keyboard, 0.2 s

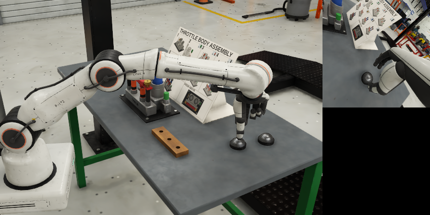R 275 686 1120, 0 100 4, 25 -4 97, 70, tips 21 21 176, 34 112 178, 9 112 178, -14 57 93, -31 55 84. Base. Camera 764, 0 48 88, 100 0 0

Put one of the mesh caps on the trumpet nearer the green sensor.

> f11
